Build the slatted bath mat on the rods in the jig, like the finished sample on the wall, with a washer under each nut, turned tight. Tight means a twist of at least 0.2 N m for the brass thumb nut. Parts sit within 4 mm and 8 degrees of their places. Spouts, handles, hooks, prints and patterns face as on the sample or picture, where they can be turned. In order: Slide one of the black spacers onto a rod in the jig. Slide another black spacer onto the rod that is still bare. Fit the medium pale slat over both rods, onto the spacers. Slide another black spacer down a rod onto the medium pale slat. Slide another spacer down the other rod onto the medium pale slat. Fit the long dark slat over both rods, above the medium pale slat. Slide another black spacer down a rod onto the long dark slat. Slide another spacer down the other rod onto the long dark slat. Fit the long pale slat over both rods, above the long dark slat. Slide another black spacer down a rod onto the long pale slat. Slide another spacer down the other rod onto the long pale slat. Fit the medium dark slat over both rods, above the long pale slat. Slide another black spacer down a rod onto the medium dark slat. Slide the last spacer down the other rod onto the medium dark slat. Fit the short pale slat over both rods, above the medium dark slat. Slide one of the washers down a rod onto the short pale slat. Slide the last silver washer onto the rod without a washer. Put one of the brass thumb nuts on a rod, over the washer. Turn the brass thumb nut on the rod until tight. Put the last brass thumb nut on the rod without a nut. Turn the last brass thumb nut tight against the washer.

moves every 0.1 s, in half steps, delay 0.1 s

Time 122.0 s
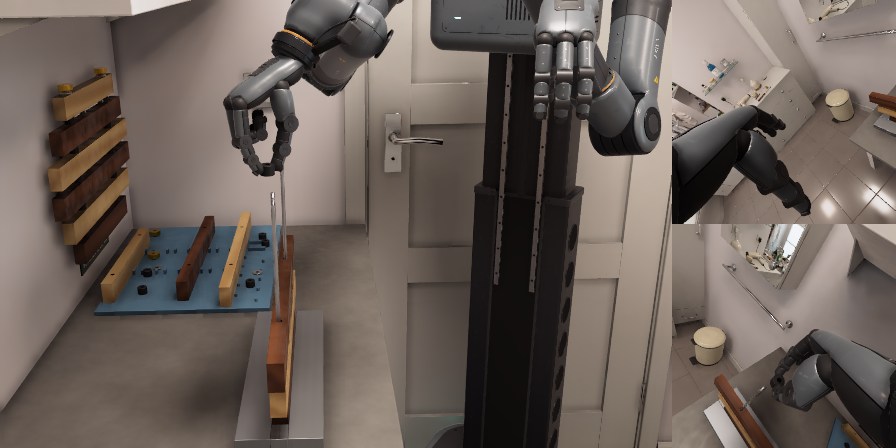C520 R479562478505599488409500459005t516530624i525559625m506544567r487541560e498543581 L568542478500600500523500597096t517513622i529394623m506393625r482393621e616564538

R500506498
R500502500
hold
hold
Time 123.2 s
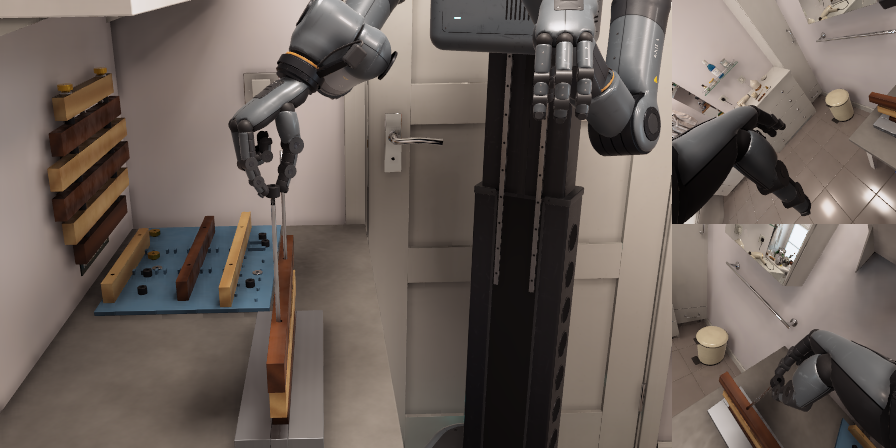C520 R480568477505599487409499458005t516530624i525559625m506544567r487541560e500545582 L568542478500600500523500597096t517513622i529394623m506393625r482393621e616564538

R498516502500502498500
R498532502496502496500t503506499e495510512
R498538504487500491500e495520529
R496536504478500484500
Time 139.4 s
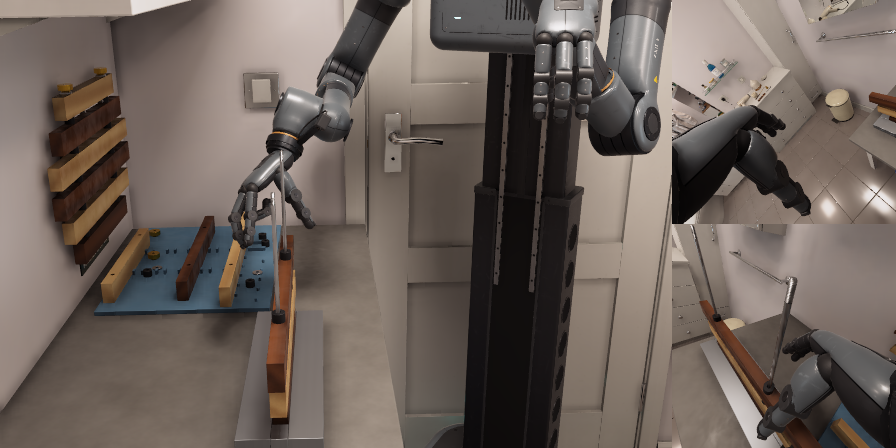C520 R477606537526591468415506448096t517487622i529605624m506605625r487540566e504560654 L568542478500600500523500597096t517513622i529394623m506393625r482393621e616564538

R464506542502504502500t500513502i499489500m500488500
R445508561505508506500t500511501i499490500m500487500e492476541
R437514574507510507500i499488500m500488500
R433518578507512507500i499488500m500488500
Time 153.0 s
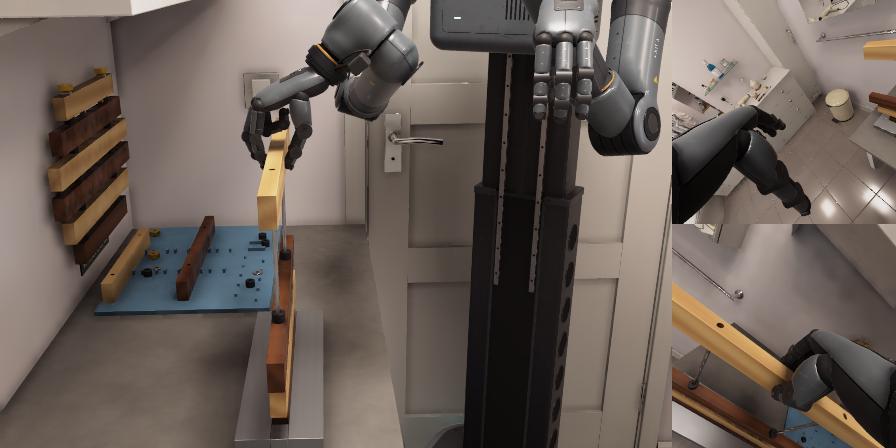C520 R481566505489599500401489496016t517530624i525562625m506563624r487542557e514557589 L568542478500600500523500597096t517513622i529394623m506393625r482393621e616564538

R500506500
R500506500
R500506502
R500506502
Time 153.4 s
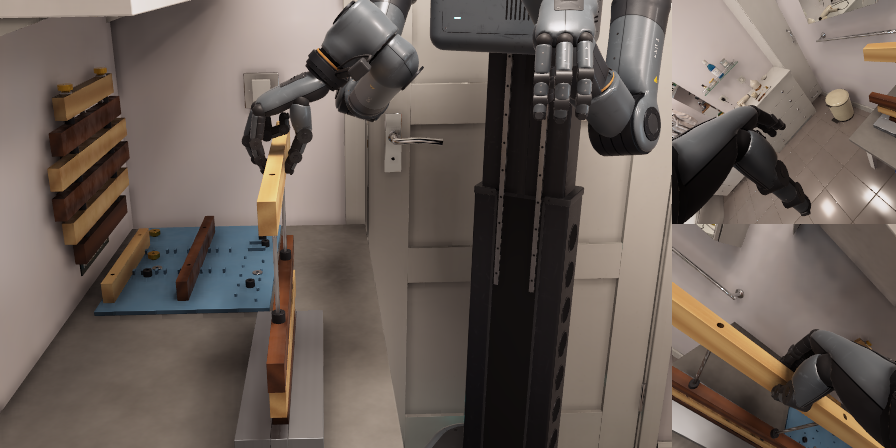C520 R481568505489599500401489496016t517530624i525562625m506563624r487542557e514557589 L568542478500600500523500597096t517513622i529394623m506393625r482393621e616564538

R500506500
R502506500
R502504502
R500502502
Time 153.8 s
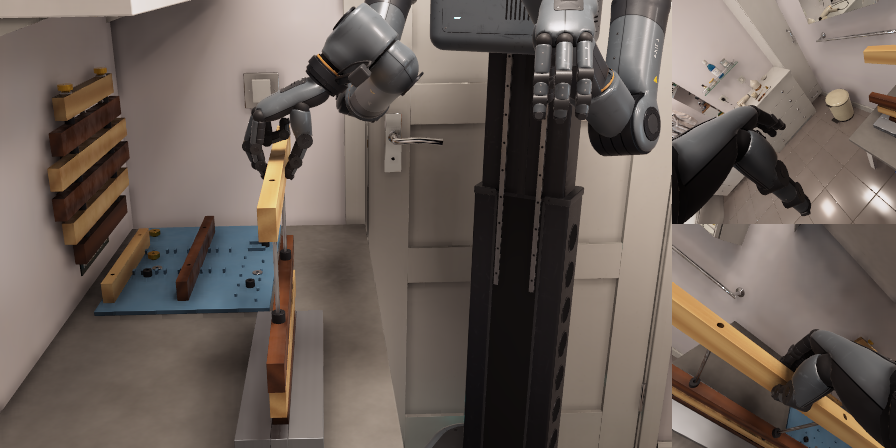C520 R481570505489599500401489496016t517530624i525562625m506563624r487542557e514558590 L568542478500600500523500597096t517513622i529394623m506393625r482393621e616564538

hold
hold
hold
R502516500
R502538500
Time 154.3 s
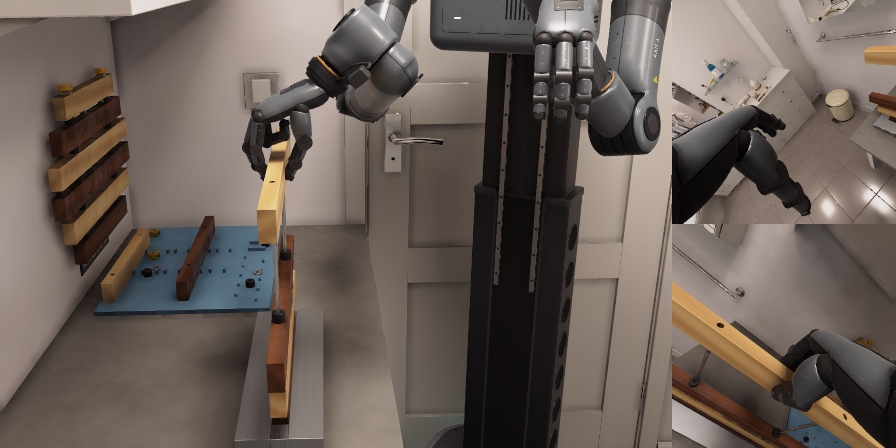C520 R480570505489599500401489496016t517530624i525562625m506563624r487542557e514558590 L568542478500600500523500597096t517513622i529394623m506393625r482393621e616564538

R500564500
R500584500
R502598500
R502598500
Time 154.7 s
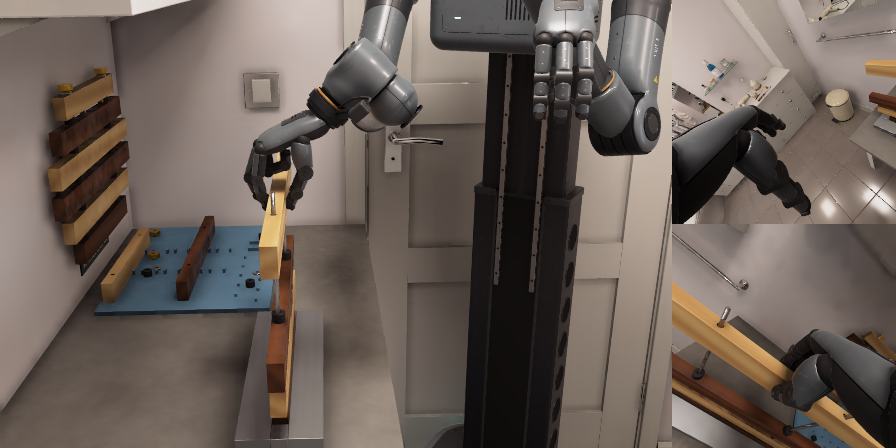C520 R480584505489599500401489496016t517530624i525562625m506563624r487542557e516561593 L568542478500600500523500597096t517513622i529394623m506393625r482393621e616564538

R502582500e495504512
R500560500t503521493i499488496m500491496r500501499e479498508
R498538502t501507498i500496499m500497499r500501500e478496504
R500520502t500499500i500501500m500501500r500499500e486498503
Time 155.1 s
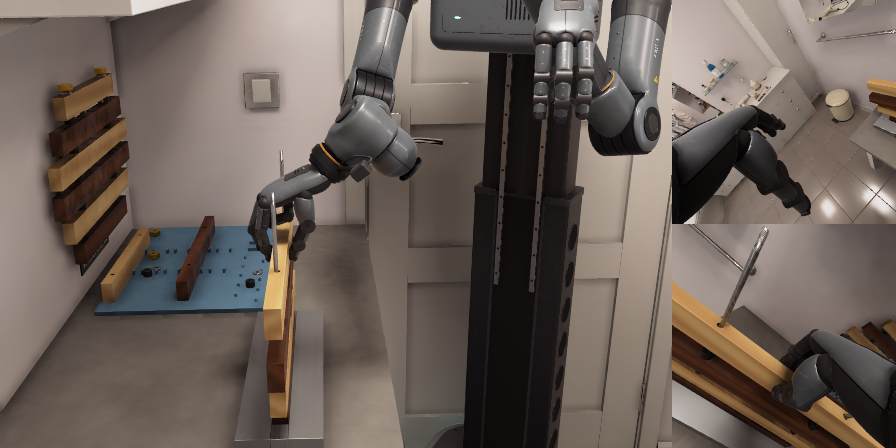C520 R481603504489599500401489496016t517530624i525562625m506563624r486542557e515562596 L568542478500600500523500597096t517513622i529394623m506393625r482393621e616564538

Rt500499500i500501500r500499501e492498501
R500498500t500499500i500502500m500502500
Rt500499500i500502500m500502500
Rt500495500i501507500m500506500r500500501
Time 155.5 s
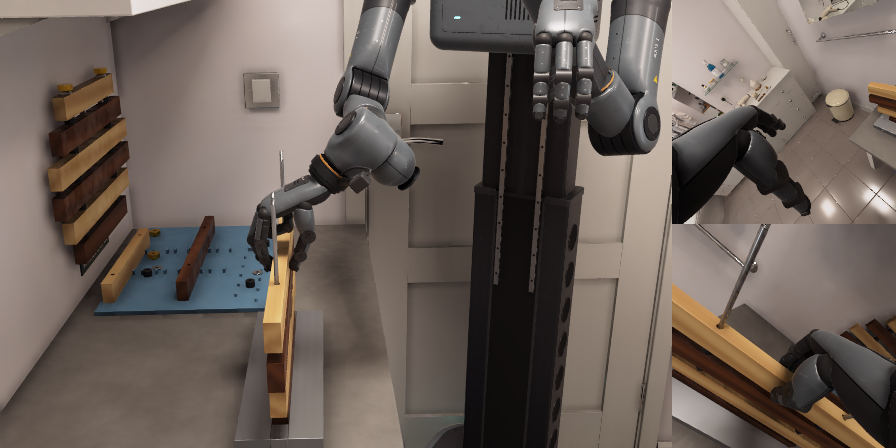C520 R480606504489599500401489496021t517527624i525564625m506564625r487542557e513561596 L568542478500600500523500597096t517513622i529394623m506393625r482393621e616564538

Rt500491500i501511500m500510500r500499505
Rt500487500i501514500m500514500r500499505
Ri501509499m500510500r500499506
Rr500499505
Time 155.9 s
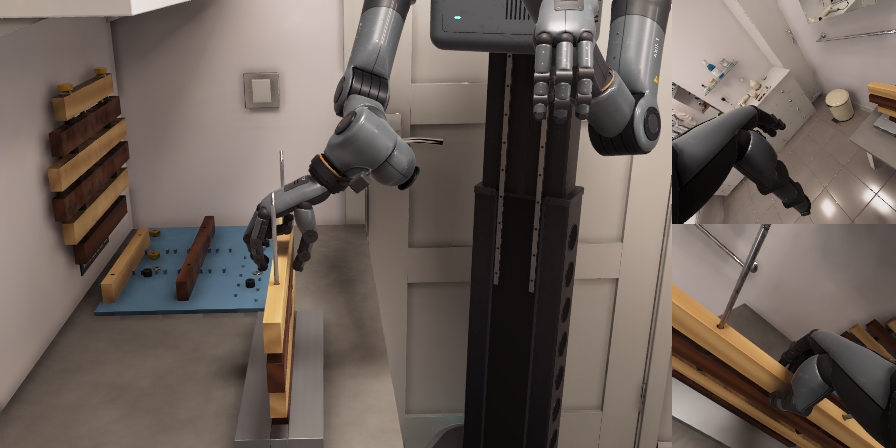C520 R480606504489599500401489496040t517519624i526575625m506575625r487541561e513561596 L568542478500600500523500597096t517513622i529394623m506393625r482393621e616564538

Rt500498500
Rr500500502
R500498500
R500486500
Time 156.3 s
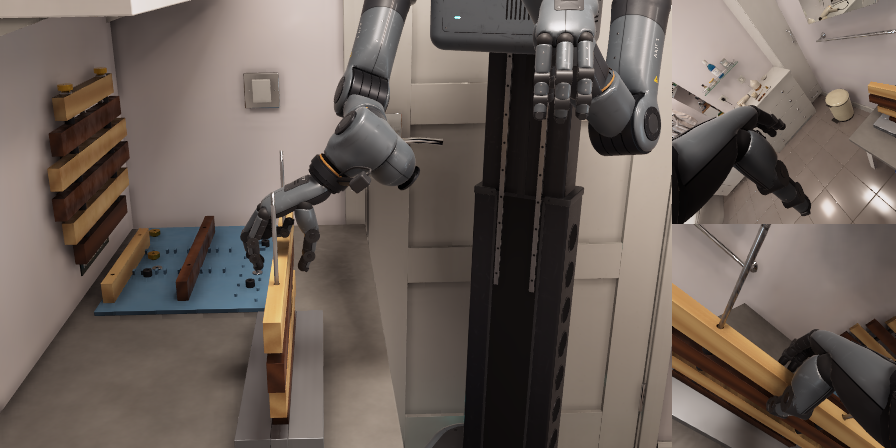C520 R480606504489599500401489496050t516513624i527580624m506580625r487540566e513561596 L568542478500600500523500597096t517513622i529394623m506393625r482393621e616564538

R500472502
R500462502500502500500
R500458500
R502464500
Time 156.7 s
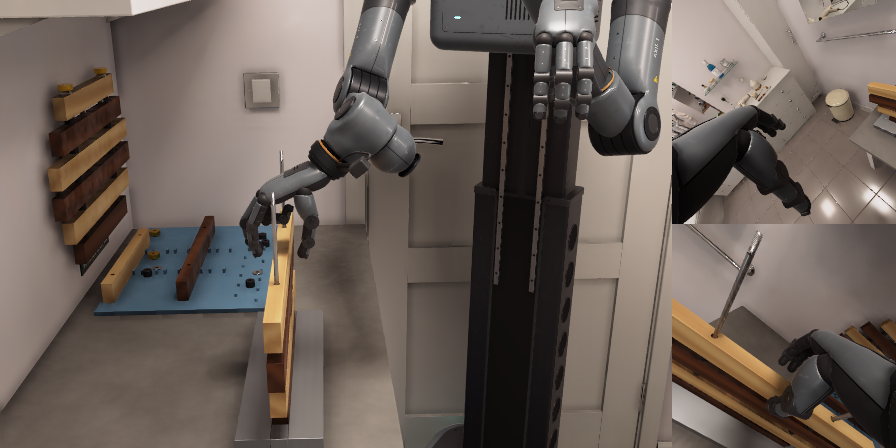C520 R480599505489599500401489497050t516513624i527580624m506580625r487540567e513561596 L568542478500600500523500597096t517513622i529394623m506393625r482393621e616564538

R500478500
R500490500
hold
hold
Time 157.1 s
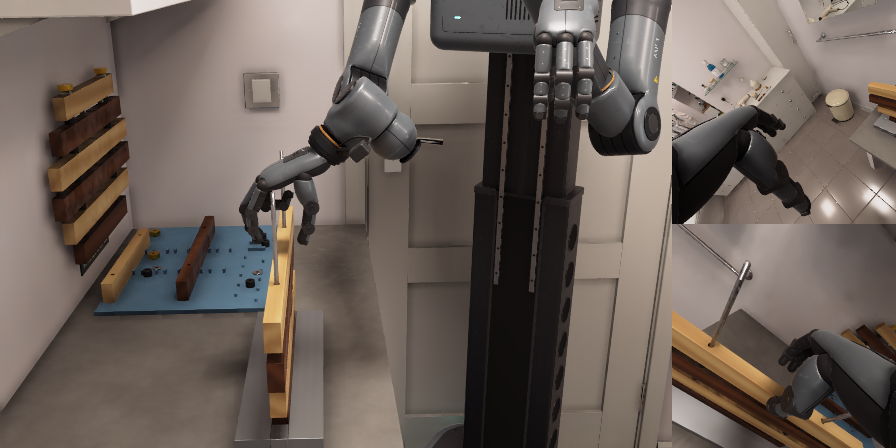C520 R481595505489599500401489497050t516513624i527580624m506580625r487540567e513561595 L568542478500600500523500597096t517513622i529394623m506393625r482393621e616564538

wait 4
R500500498
hold
R500500500
hold
hold
Rt500496500i500505501m500493497
Rt500488501i501514502m500478486
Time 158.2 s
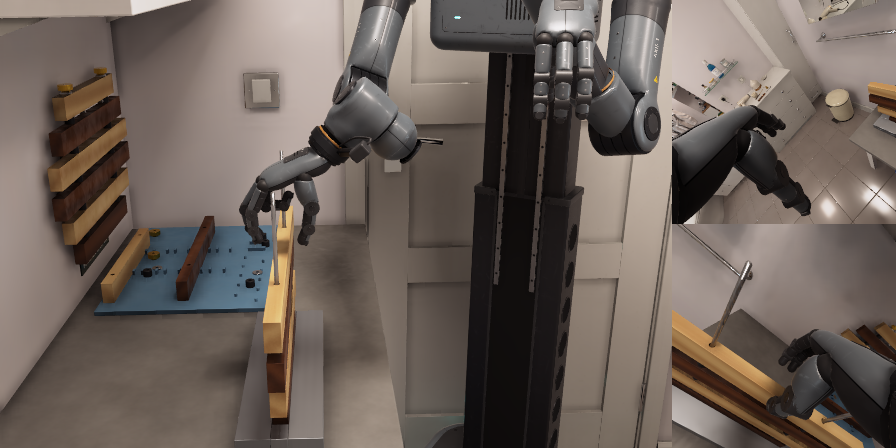C520 R481595504489599500401489497050t516513624i527580624m506580625r487540567e513560595 L568542478500600500523500597096t517513622i529394623m506393625r482393621e616564538

Rt501481500i502518501m500468468
Rt501479498i502516499m500475461
Ri501511497m500486470
Rt500493498
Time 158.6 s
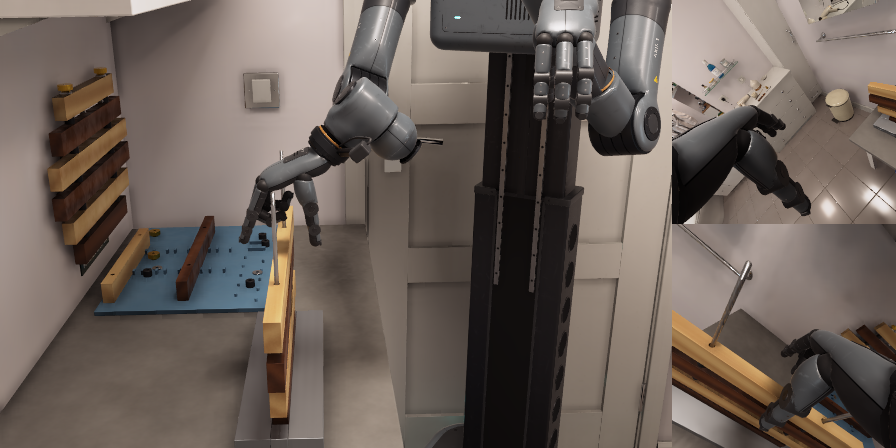C520 R481595504489599500401489497065t517492623i529601625m506546587r487540567e513560595 L568542478500600500523500597096t517513622i529394623m506393625r482393621e616564538

Rm500498493
Rm500500495
R496496502t500503501i500499500
R485488509t500509502i500493500
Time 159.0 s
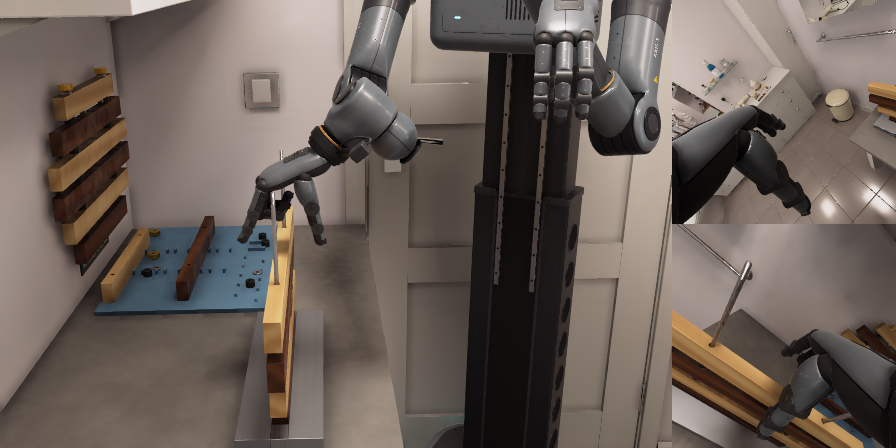C520 R481595504489599500401489497068t517487622i528601625m506544576r487540567e513560595 L568542478500600500523500597096t517513622i529394623m506393625r482393621e616564538

R470478519498498498500t500511501i499491499
R453466530498496498500t499511501i499493499
R438458544498494498500t499511500i499493499
R429456557498492496500t500511500i499489500e459504554
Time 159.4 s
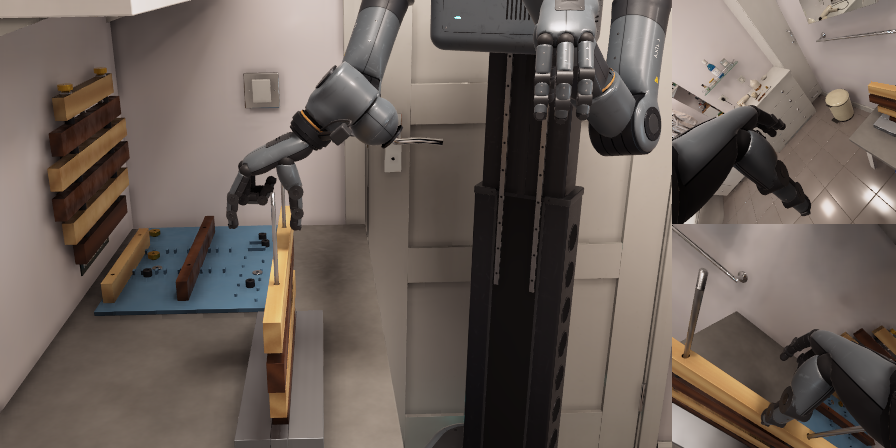C520 R473589509490599499401490495050t517500624i528590625m506544575r487540567e509561599 L568542478500600500523500597096t517513622i529394623m506393625r482393621e616564538

R428462565498492496500t500510500i499488500e458504562
R433474574496492496500t500510500i499488500e468506571
R443490584496492496500t500509500i499488500e481508582
R460514590498492498500t500508500i499495500
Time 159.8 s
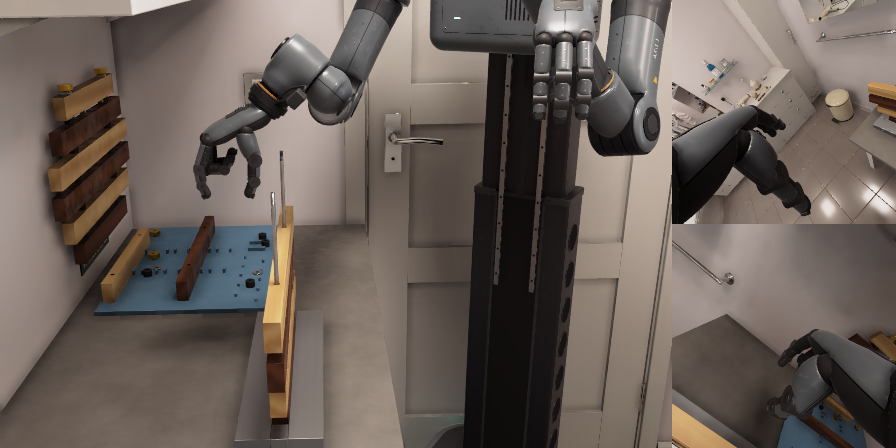C520 R458582525493600495401493489030t517513624i526576625m506544575r487540567e501562613 L568542478500600500523500597096t517513622i529394623m506393625r482393621e616564538

R474534593498494498500t500507500i499495500
R486548590498494496500t500498500
R492556587498494498500t501506499i499489498m500500498r500500499
R496562585498492498500t500503500i500499500m500501500r500500501
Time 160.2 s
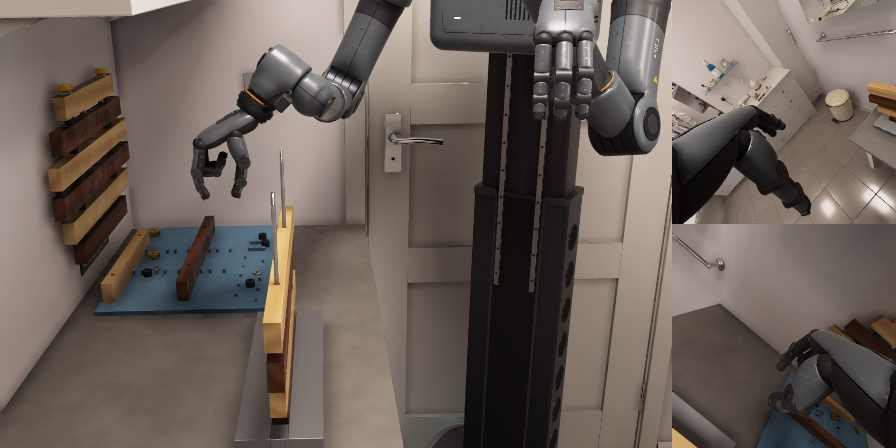C520 R453590544496600493402495483022t517518624i525569625m506544575r487540567e503564634 L568542478500600500523500597096t517513622i529394623m506393625r482393621e616564538

R500566582498492496500t500506499i500497499m500501500r500500499e529488594
R501568578496492496500t500502500i501505501m500500501r500500501e528482588
R503570578496492496500t500501500
R505572576496492496500
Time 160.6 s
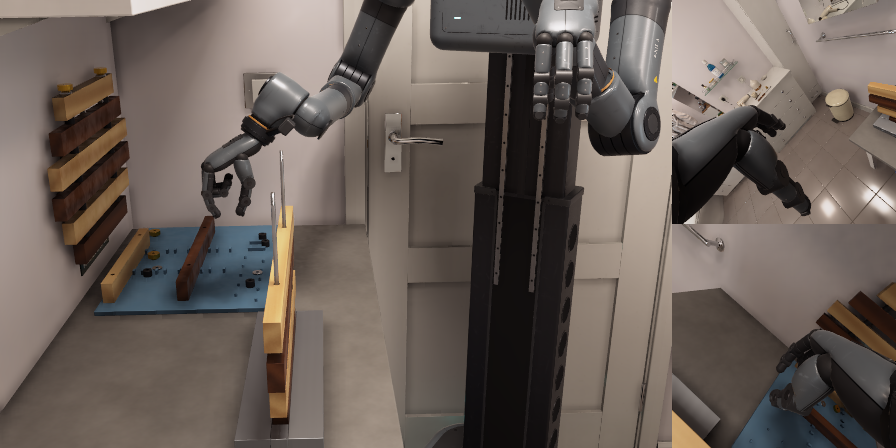C520 R453605562499600490403497477016t517523623i525567625m506544575r487540567e509562655 L568542478500600500523500597096t517513622i529394623m506393625r482393621e616564538

R507574574498492496500
R509574574498494496500
R509574574498494498500
R507576572498494498500e526480538
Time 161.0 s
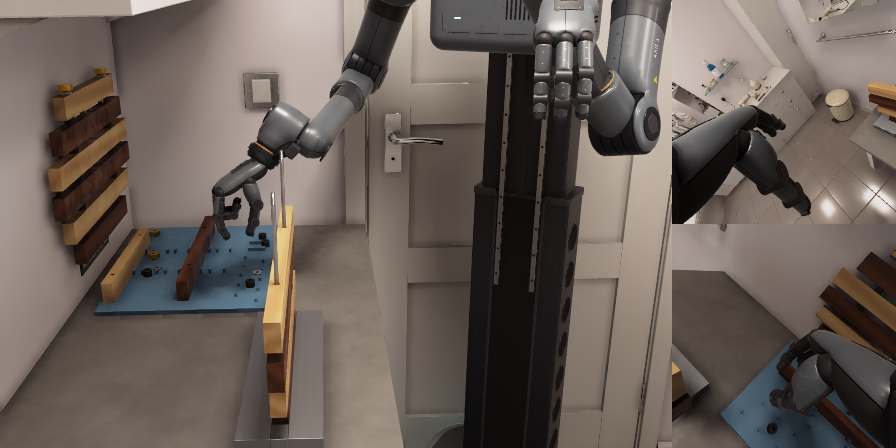C520 R454622579503599488404499472017t517523624i526569625m506544575r487540567e517558669 L568542478500600500523500597096t517513622i529394623m506393625r482393621e616564538

R506578566498494498500e520486526
R505578554498496498500e521498510
R505572538
R504552520
